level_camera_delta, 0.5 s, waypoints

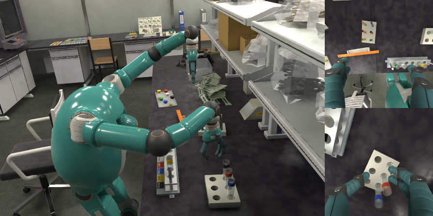R 166 742 1063, 3 100 1, 89 -3 46, 41, tips 0 -29 145, 12 29 147, -12 29 147. L 127 501 1481, 0 100 -1, -8 -1 -100, 126, tips 0 75 145, 12 -74 147, -12 -74 147. Base. Camera 1702, -3 42 91, 100 8 0

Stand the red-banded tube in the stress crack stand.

R555513440501499499501t500501500i500500500m500500500 L500500500501500500500 B500500500
